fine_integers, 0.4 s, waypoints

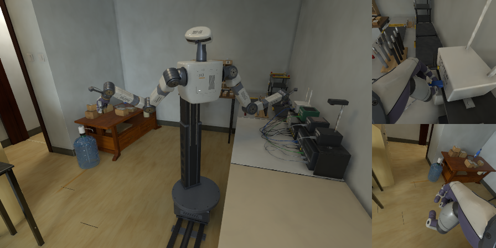R -192 -695 284, 5 -33 -94, -99 -13 0, 11, tips 17 28 106, 17 66 108, 7 43 74, -10 40 66, -21 39 59. L 164 882 197, 35 50 -79, 82 -58 -1, 1, tips 12 -37 123, 15 -61 126, 6 -45 63, -10 -43 56, -22 -42 51. Base. Camera 1206 -669 719, -83 39 -39, 43 90 -1
-19226,-69465,28416,21800,-19114,3740,1129,1730,2811,10615,1734,6562,10809,660,4318,7387,-1027,4042,6607,-2123,3928,5922,16432,88173,19699,-24121,-12446,-8197,127,1162,-3656,12268,1537,-6100,12576,640,-4466,6252,-1028,-4316,5568,-2215,-4185,5056,0,0,0

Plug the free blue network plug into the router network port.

-19019,-69222,28635,21746,-19106,3715,1161,1737,2773,10624,1763,6609,10830,659,4324,7402,-1032,4053,6557,-2086,3927,5911,17099,88637,19529,-24169,-12398,-8224,0,2188,-6980,10597,2364,-2235,10441,634,-4470,6248,-1063,-4266,5545,-2147,-4186,5135,0,0,-1
